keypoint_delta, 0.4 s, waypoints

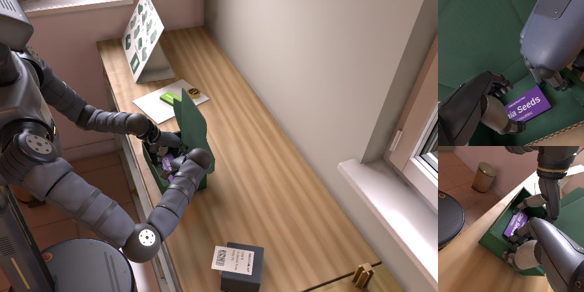R -93 1061 938, 0 100 0, -51 0 86, 6, tips 15 35 124, 21 56 126, 4 56 124, -12 54 121, -27 52 110. L -129 1066 1049, 0 100 0, -90 0 -45, 71, tips 15 -4 125, 21 -89 126, 4 -89 125, -13 -89 122, -28 -94 108. Base. Camera 1945, 3 69 73, 100 -4 0

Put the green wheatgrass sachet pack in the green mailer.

R506500503498500505504500494t500506498i500494498m500499499r500500500l500500500 L453449590502500492495501506t500501500i500500500m500500500r500500500l500501500 B500500500
